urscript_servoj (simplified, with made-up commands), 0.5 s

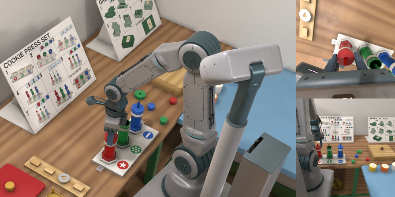R joints 5 5 13 139 -2 36 -22, 368 37 124, 1 0 -100, 51 -86 0, 48. Torso joints 531. Base. Camera -344 1018 1367, 39 -65 -65, -78 -61 13
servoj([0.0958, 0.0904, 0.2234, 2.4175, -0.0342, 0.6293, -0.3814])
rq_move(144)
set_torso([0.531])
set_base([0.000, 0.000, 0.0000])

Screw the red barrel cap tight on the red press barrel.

servoj([0.0098, 0.0933, 0.1324, 2.4201, -0.0178, 0.6212, 0.5644])
rq_move(167)
set_base([0.000, 0.000, -0.0001])
